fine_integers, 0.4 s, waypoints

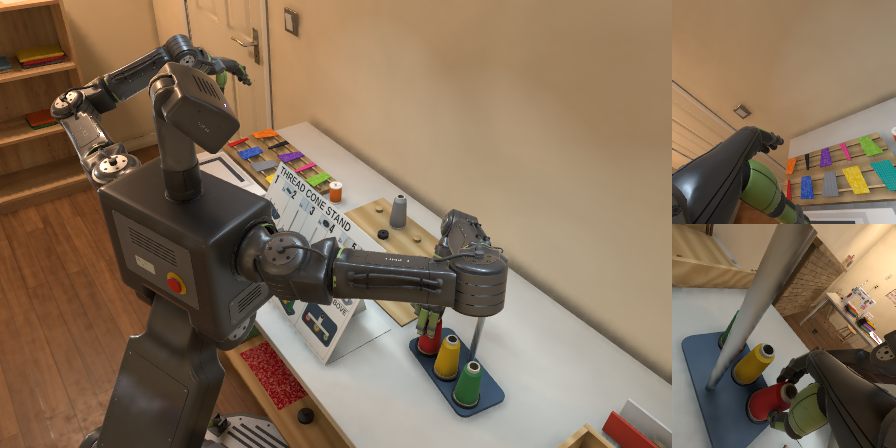R 301 -406 92, 0 0 -100, -100 -2 0, 35, tips 16 21 125, 24 72 126, 6 70 126, -10 43 56, -22 42 51. L 543 370 330, 26 0 -96, -96 1 -26, 96, tips 15 12 123, 21 -106 124, 4 -106 125, -13 -107 122, -28 -104 102. Base. Camera -518 -681 1008, 66 43 -61, 56 -83 2
30120,-40589,9236,22439,-21953,-7,3514,1600,2072,12479,2365,7151,12580,565,7021,12573,-999,4339,5555,-2171,4167,5096,54320,37044,32985,-20733,20846,-2812,9600,1507,1198,12309,2108,-10566,12424,401,-10619,12530,-1252,-10690,12154,-2813,-10438,10222,0,0,0

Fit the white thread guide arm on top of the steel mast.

30119,-40597,9245,22438,-21956,-13,4845,1547,1475,12478,2360,7820,12576,566,7855,12570,-995,4103,6157,-2123,3984,5593,54338,37032,32977,-20728,20845,-2815,9600,1507,1198,12309,2108,-10565,12424,400,-10619,12530,-1252,-10689,12154,-2813,-10438,10222,5,12,-2
